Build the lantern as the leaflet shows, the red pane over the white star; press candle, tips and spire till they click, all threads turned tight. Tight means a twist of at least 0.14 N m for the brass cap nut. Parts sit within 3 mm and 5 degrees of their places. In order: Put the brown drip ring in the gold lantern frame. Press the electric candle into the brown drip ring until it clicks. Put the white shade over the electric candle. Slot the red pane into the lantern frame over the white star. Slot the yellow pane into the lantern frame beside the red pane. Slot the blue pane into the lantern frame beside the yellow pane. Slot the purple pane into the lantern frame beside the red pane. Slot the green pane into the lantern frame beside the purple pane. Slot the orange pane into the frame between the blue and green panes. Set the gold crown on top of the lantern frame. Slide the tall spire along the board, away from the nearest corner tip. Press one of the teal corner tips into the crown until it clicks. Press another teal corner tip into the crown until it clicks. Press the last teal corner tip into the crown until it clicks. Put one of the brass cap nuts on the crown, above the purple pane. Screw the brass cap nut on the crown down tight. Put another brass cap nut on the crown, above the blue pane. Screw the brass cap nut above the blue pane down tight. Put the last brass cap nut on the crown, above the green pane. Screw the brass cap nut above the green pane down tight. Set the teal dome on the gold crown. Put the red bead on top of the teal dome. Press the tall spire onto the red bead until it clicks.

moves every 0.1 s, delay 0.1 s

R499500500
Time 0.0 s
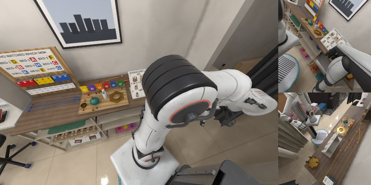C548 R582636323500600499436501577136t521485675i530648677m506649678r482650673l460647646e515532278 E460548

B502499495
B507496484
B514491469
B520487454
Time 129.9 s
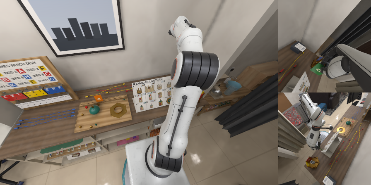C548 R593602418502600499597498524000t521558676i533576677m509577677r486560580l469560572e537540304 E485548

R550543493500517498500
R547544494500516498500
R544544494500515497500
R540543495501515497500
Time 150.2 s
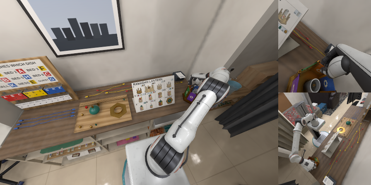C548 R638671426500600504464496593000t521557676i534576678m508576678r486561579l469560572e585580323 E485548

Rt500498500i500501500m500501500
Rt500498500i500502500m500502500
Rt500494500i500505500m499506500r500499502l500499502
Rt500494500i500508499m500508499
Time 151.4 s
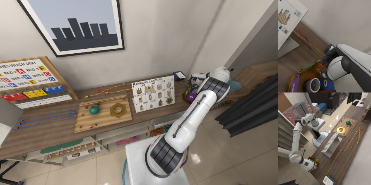C548 R638670425500600504464496593016t521548676i534586678m509585678r486555591l470556584e585580323 E485548

R499469499r500501501
R499474499r500501501
R500481499
R500489499
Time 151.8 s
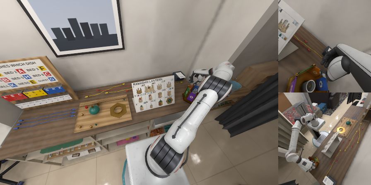C548 R639659425500600505464496593016t521548676i534586678m509585678r486556593l470556585e583576322 E485548

hold
hold
hold
hold
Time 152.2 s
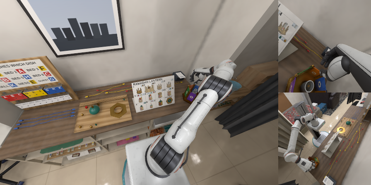C548 R639656425500600504464496593016t521548676i534586678m509585678r486557594l470556585e583576322 E485548

R489491492500499500500t500493500i500506500m500506499
R477482484500497500500t500488500i500511500m500511499
R463473477500495499500t501484500i500515500m500516500
R454471472500494500500t501483500i500516500m500517500
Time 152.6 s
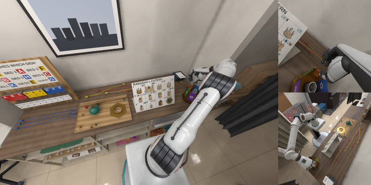C548 R632652421500600505461496592033t521539676i534594678m509594677r486557594l470556585e580569319 E485548

R447471470499494500500t500483500i500517500m500517500
R446475470499494501500t500483500i500517500m500516500
R442480472498493501500t500483500i500517500m500516500
R440484473498493501500t500487500i500512500m500512500
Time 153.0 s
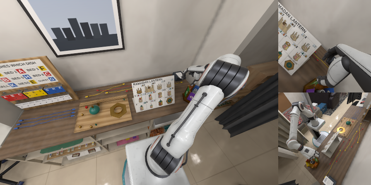C548 R610641409501600506453495588078t521517677i534617678m509616678r486557594l470556585e565550307 E485548

R437488474498493501500
R436491475498493501500
R436495477498493501500
R435498478498493501500
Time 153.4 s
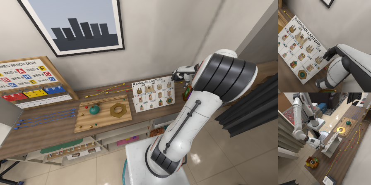C548 R583636399501600505445497583097t521507677i534625678m509626677r486557594l470556585e549538294 E485548

R435499479498493501500
R435499479499494502500
R437499479499494502500
R435500479499493501500
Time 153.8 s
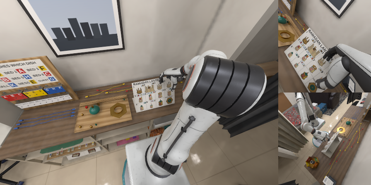C548 R555636390501600504437498578097t521507677i534625678m509626677r486557594l470556585e537533282 E485548

R436499479499493501500
R437499479499494501500
R437499479499494502500
R436500479499494502500
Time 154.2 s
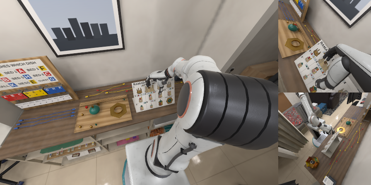C548 R527636381501600502430499572097t521507677i534625678m509626677r486557594l470556585e530532269 E485548

R436500480500494501500
R436502480500493501500
R436508482499493502500
R437516485499493502500
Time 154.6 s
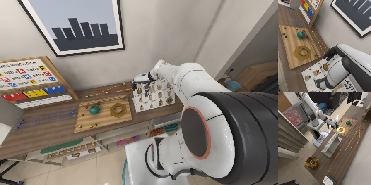C548 R500637373502600502424500565097t521507677i534625678m509626677r486557594l470556585e529532260 E485548

R440525490500493502500
R443533494500493502500
R449541498500493502500
R455546502500493502500
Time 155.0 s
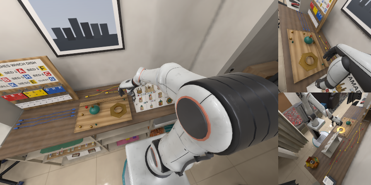C548 R474649369502600500417501556097t521507677i534626678m509626677r486557594l470556585e530532268 E485548

R459552504500494502500
R462553507501494502500
R464554507501494502500
R468549507501495502500
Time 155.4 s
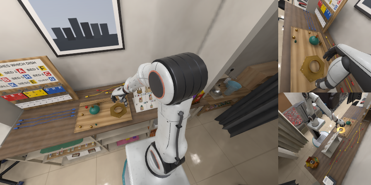C548 R456672371502600499412502548097t521507677i534626678m509626677r486557594l470556585e520535290 E485548

R479542504501497502500
R491530503
R497515501502500502500
R500504501
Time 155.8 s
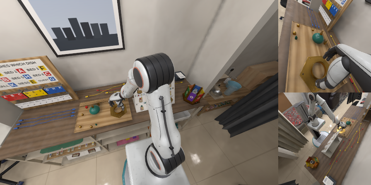C548 R448689372501600499410502544097t521507677i534626678m509626677r486557594l470556585e510543306 E485548

hold
hold
hold
hold
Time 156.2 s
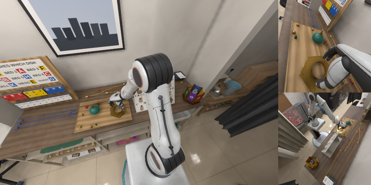C548 R448689373500600500410500544097t521507677i534626678m509626677r486557594l470556585e509544307 E485548

R501499500
R502499501
hold
hold
hold
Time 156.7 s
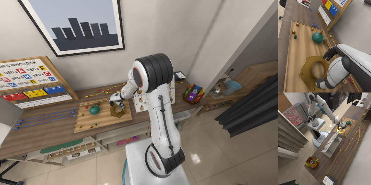C548 R448689373500600500410500544097t521507677i534626678m509626677r486557594l470556585e510544307 E485548

R501507497
R501515496
R501516497
R501512499t500504500i500496500m500497500
